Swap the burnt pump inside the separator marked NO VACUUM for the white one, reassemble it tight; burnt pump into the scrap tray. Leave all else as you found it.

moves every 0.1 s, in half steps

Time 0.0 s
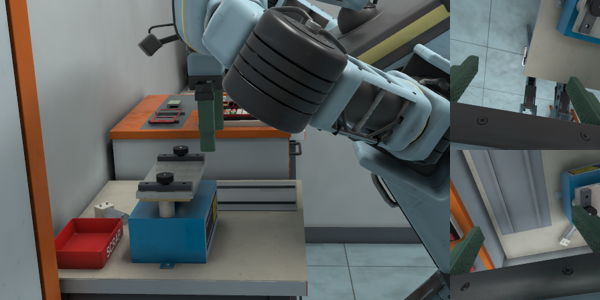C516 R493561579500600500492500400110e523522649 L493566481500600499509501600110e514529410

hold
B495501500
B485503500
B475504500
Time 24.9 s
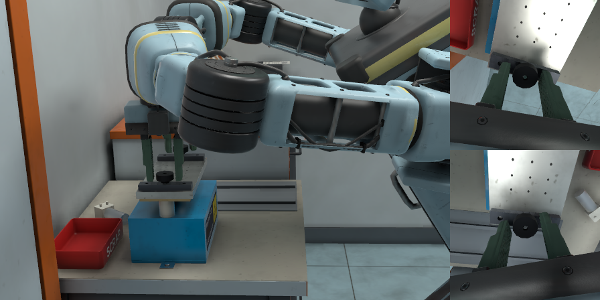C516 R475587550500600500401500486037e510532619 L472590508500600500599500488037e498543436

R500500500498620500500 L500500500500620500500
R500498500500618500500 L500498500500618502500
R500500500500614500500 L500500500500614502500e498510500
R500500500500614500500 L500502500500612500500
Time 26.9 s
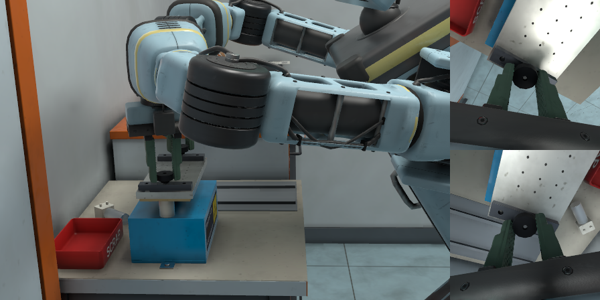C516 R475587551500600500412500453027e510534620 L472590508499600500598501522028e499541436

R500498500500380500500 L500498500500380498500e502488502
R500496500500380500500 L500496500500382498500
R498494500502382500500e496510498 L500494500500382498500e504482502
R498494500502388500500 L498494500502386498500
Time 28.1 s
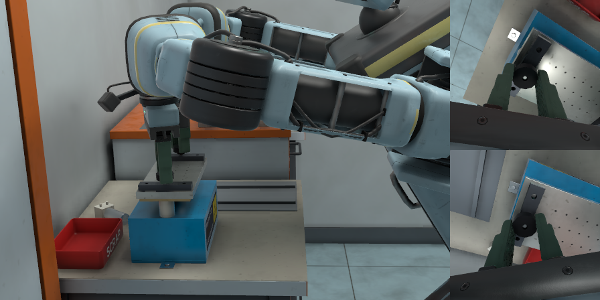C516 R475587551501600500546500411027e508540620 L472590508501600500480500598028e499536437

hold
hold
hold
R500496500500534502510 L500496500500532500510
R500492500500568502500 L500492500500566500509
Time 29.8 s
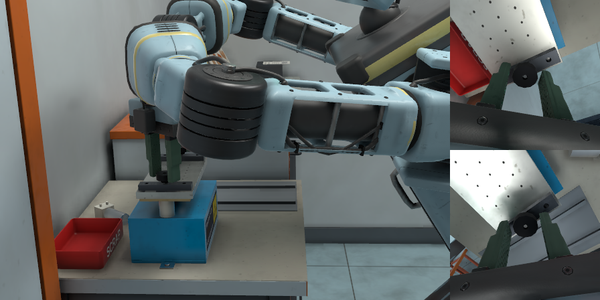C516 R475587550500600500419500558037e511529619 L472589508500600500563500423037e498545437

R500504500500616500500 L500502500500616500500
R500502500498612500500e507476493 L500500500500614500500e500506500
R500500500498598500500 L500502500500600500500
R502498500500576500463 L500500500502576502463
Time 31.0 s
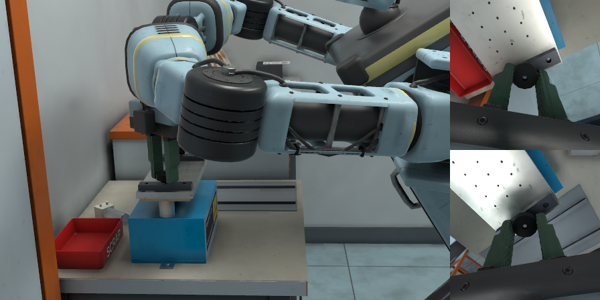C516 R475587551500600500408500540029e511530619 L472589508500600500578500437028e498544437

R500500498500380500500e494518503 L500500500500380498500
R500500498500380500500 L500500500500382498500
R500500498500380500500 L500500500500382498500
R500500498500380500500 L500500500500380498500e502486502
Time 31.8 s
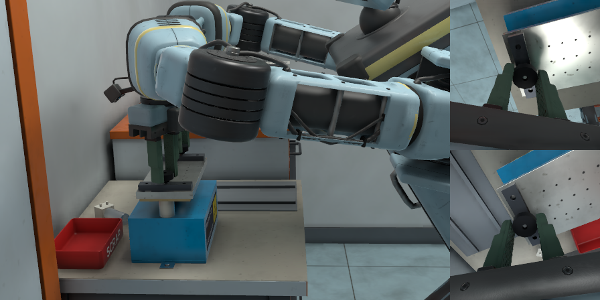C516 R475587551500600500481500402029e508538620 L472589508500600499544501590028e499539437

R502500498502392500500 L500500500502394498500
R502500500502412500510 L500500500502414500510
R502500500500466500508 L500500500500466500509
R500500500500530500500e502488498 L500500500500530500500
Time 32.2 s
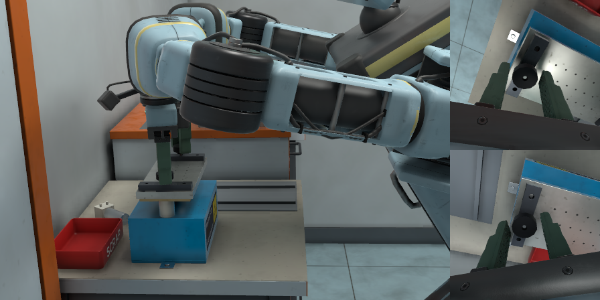C516 R475587551500600500538500407038e508541620 L472589508500600499488501599038e499537437

R498500500500578500500 L500500500502578500500e500508496
R498500500500606500500 L500500498502606500500
R500498500500616500500 L500500500500616502500e498512498
R500500500500618500500 L500500500500618502500
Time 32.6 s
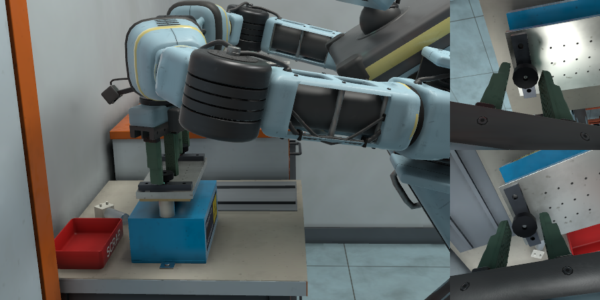C516 R475587550500600500468500405037e509537620 L472589508500600500556500583037e499539436

R500500500498620500500 L502500500500620500500e498508500
R500500500498618500500 L500500500500618500500
R500500500498606500500e506480499 L498500500500606502500
R500502500500586500463 L500502500500586502463
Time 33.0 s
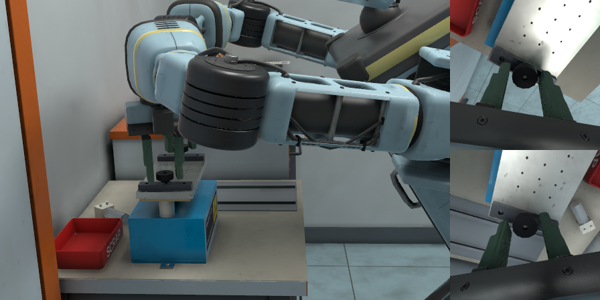C516 R475587550500600500411500454037e510534620 L472589508500600500598500520037e498542436

R500498500500532500500 L500500500500532500500
R500498498500470500500 L500498500500470500500e502494498
R500498500500422500500 L500498500500422500500
R500498500500394500500 L500498500500394500500e504486498
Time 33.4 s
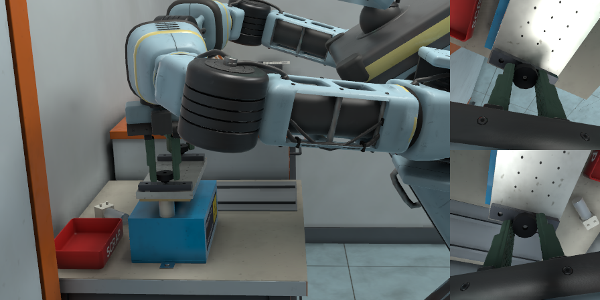C516 R475587551500600500412500453029e509534620 L472590508500600500597500523027e498542436

R500498500500382500500 L500498500500382498500
R500496500500382500500 L500496500500382498500e504484500
R500496500502382500500 L500494500500382498500
R500496500502382500500e498508496 L500494500500382498500e504480500
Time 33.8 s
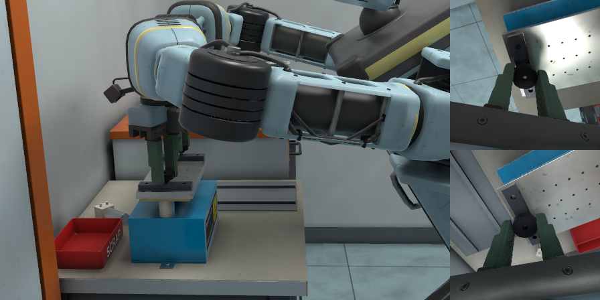C516 R475586551500600500481500402029e508538620 L472590508500600500544500590027e499539436

R502498500502394500500 L500492500500394498500
R502498500502412500500 L500494500500412500500
R500498500500446500500 L502500500500444500500
R498498500500478500500
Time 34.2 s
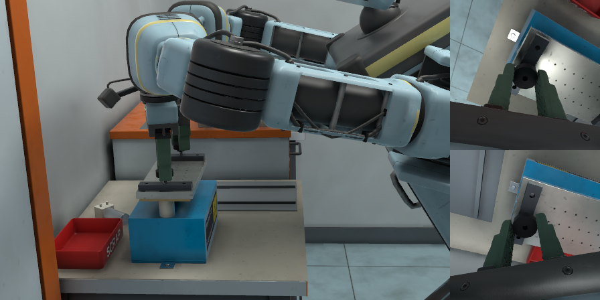C516 R475586551500600500544500410029e508540620 L472588508500600500481500598027e500536437

R500500500
L500500500500500500500
hold
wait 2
R500502500
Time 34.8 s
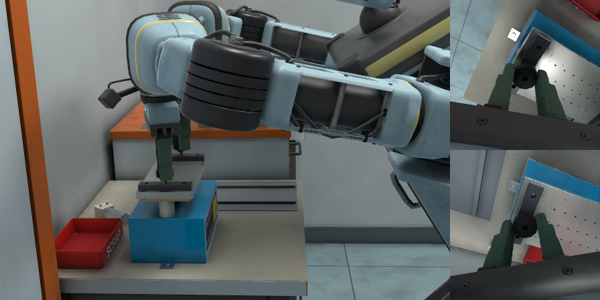C516 R475586551500600500546500411029e508540620 L472588508500600500480500598027e500536436

hold
hold
hold
R500488500 L500484500
R498474504 L504470500
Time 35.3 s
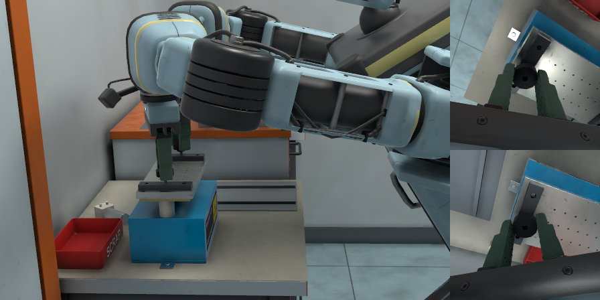C516 R475585551500600500546500411029e508540620 L472587508500600500480500598027e500536437

R494468519500504500500 L525468506
R485470539500508500500 L549474512e508476499
R476482566500514500500 L576484519
R470494589500518500500 L596494524
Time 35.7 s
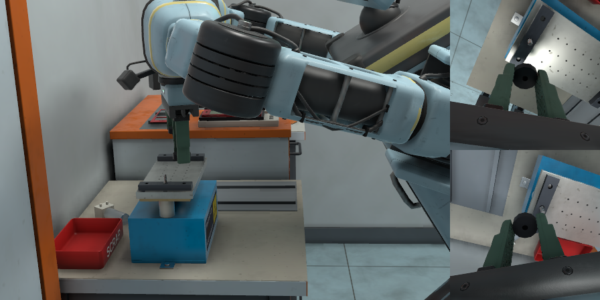C516 R472579559500600500540500408029e510538625 L482582510499600500480500598027e501531436

R467500599500518500500e527500556 L605504525500500498500
R465502599500518500500 L598516523
R466510591500520500500 L576548517
R469526583502518500500 L549580512e487524513
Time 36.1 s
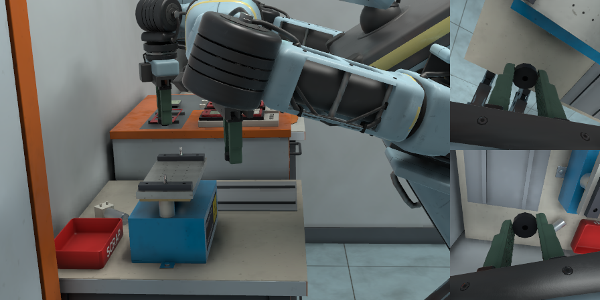C516 R465580580500600499527499404029e516539636 L502586515499600500480500598027e500531439

R477556558502512500500 L523602506500498498500
R489584533 L506608501
R495600514 L500610500
R498604504 L498606500
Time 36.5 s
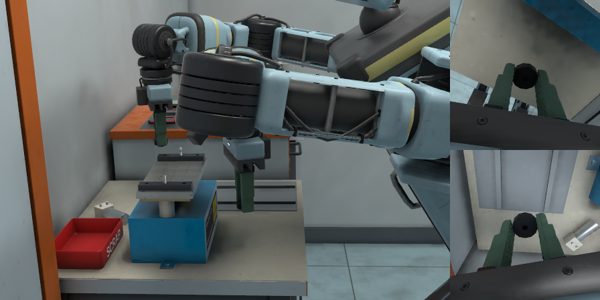C516 R461597589501600500521500402029e518548641 L505609516501600500479500598027e497542441

R500602498e501542506 L500590500e491542509
R502596498e498538500 L500566500500500502500e493530509
R502580500e502534504 L498540500
R502560500 L500522500
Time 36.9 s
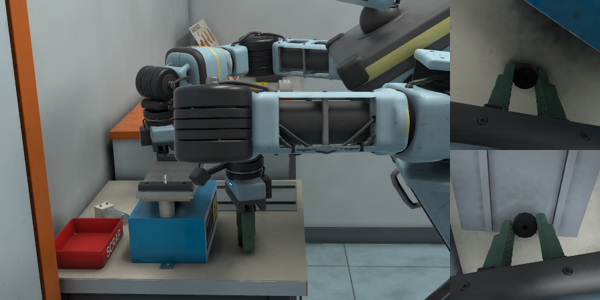C516 R461616589501600501521500402029e517557641 L505624516500600500479500598027e495550443

R500534500 L500508500
R500518498 L500504500500500500519
hold
hold
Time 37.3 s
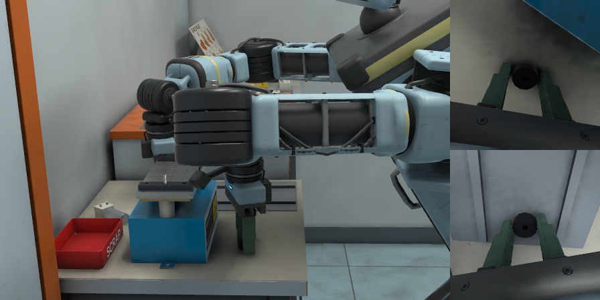C516 R461623589500600501521500402029e517559641 L505626516500600500479500598043e495551443

hold
R500500500498500500517
hold
R500502500500500500500
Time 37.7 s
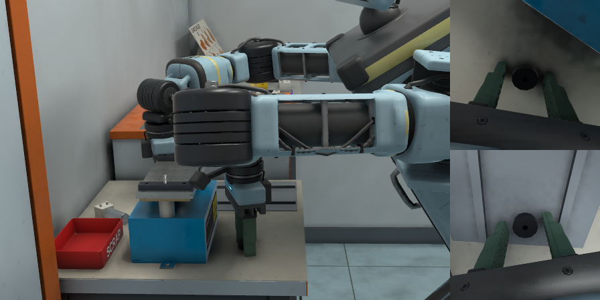C516 R461623589500600500521500402043e517559642 L505626516500600500479500598046e495551443

hold
R500500500
hold
hold
R500486500 L500486500
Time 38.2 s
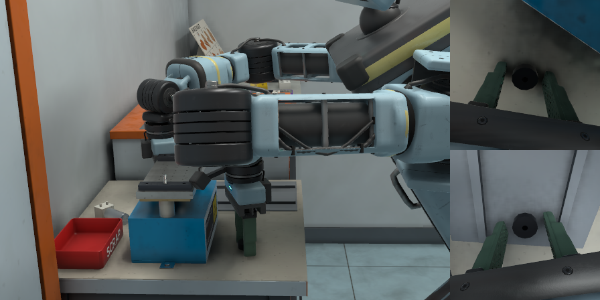C516 R461623589500600500521500402046e517559641 L505626516500600500479500598046e495551443

R500468500 L500470500
R500438500 L500444500
R500414500 L502422498
R500398500 L503412492500504500500e514448481
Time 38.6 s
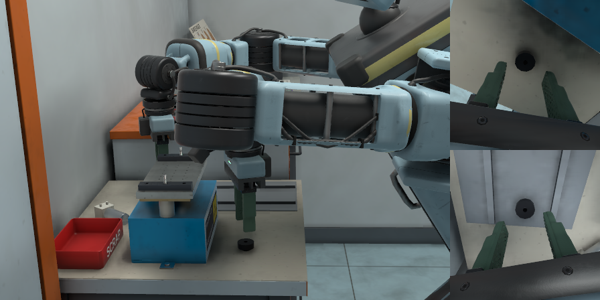C516 R461608589500600500521500402046e518554642 L505612516500600500479500598046e496544441

R500394500 L505414486500512500497e518448478
R501392490500504500500 L504440482500538498500e516468475
R504400476500514500540 L504472478500566498500
R508426449500544500540 L504490474500582500500
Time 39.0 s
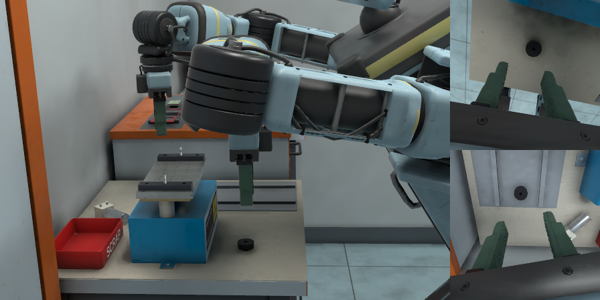C516 R462585585500600500512500401053e517543639 L506601511500600500515500599043e499538436

R513458425500574500540e480458454 L505496467500590500500
R518482410500588500540e479460448 L505498465500592500500
R520494404500590500536e477470442 L507498463500592500500
R519500400498592500500e476478438 L507500463500592502500
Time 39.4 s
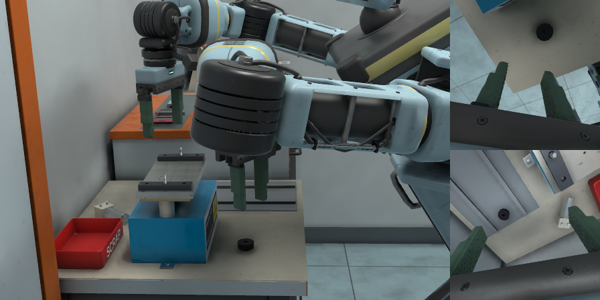C516 R466581565500600500450500414109e513535628 L507600504500600500575500567043e502541428

R519500398498592500500e478480434 L507502461500594502500
R521502396498594500500e480480428 L507502463500592500500
R521500394498598500500 L505498465500586500500
R519500402498596500500 L506500471500568500500e518506476
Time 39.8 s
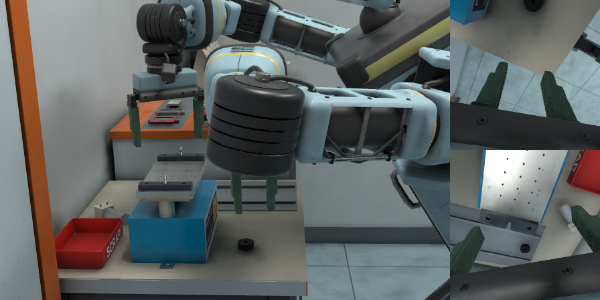C516 R471581542500600500405500468110e508531612 L509600496500600500600500507043e507544420

R516502412498592500500 L504500482500546500500e513500485
R512504435500566502500 L501500492500524500500
R508506459500532500500
R504506480498510500500
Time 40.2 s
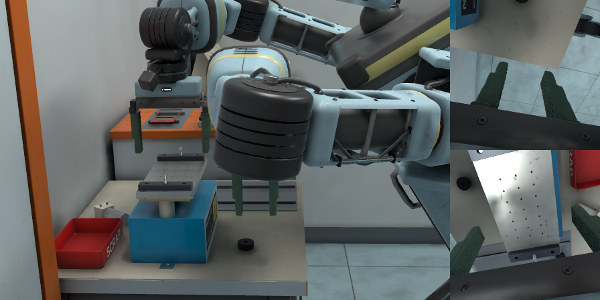C516 R473582530500600500400500507110e507529600 L509600494500600500600500491043e509545417

hold
R500500500500500500500
hold
hold
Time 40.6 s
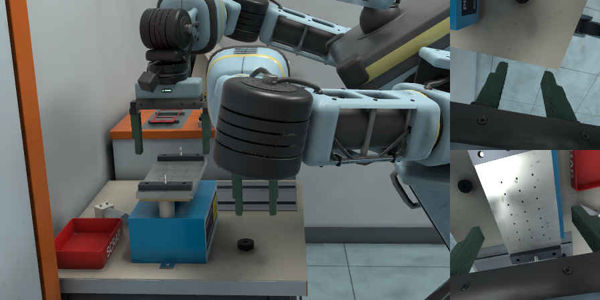C516 R473582529500600500400500508110e507529599 L509600494500600500600500491043e509545417

R500506500
R500514502
R500532502
R500548502
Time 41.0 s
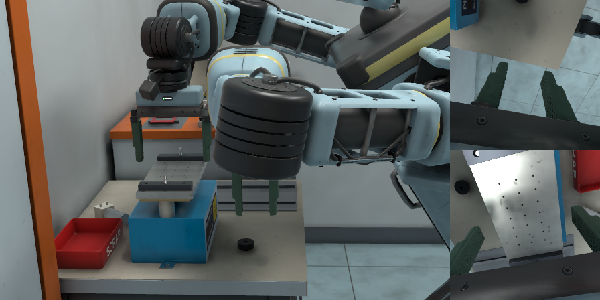C516 R473587529500600500400500508110e506530599 L509600494500600500600500491043e509545417

R500548502
R500538502
R500526502
R500516500
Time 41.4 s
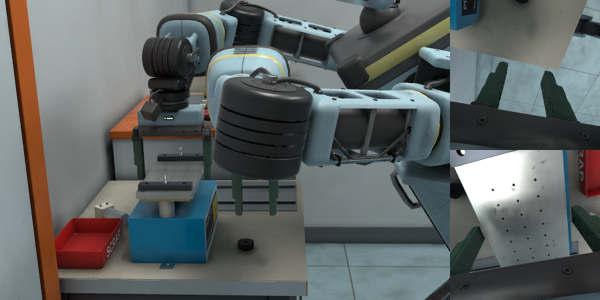C516 R473595530500600500400500508110e505535600 L509600494500600500600500491043e509545417

R500506500
hold
hold
R500500500500500500460
R500500500500500500460
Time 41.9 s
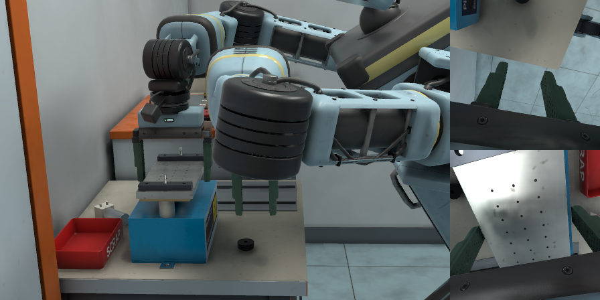C516 R473596530500600500400500508110e505535600 L509600494500600500600500491043e509545417

R500500500500500500460
R500500500500500500490
R500500500500500500490
R500500500500500500490
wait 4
R500488500
R500470500
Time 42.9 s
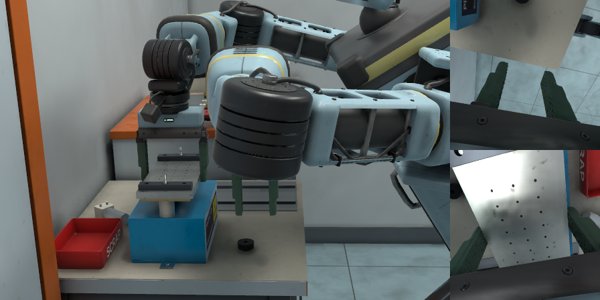C516 R473595530500600500400500508096e505535600 L509600494500600500600500492043e509545417

R500444500e510468499
R502428504e512462501
R510438523e514468523
R517460551e514478549
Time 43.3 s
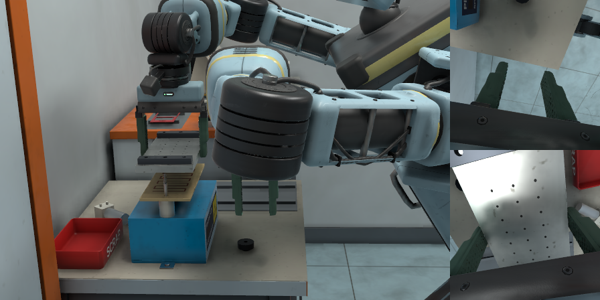C516 R474583532500600500400500508096e507529602 L509600494500600500600500492043e509545417

R523480574e518486573
R528490586e524494588
R532496592e530498594
R532496592e536498589
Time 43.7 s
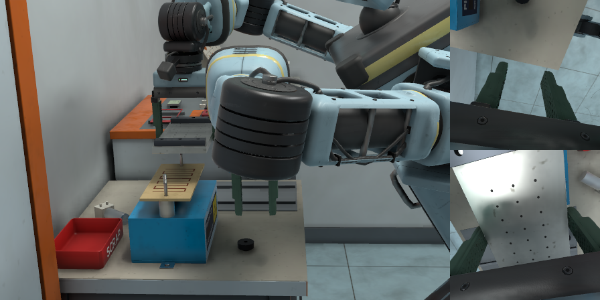C516 R480581550500600500400500508096e512527620 L509600494500600500600500491043e509545417

R532496590e540502587
R532496590e543504583
R530496590e549506582
R530498590e553512580
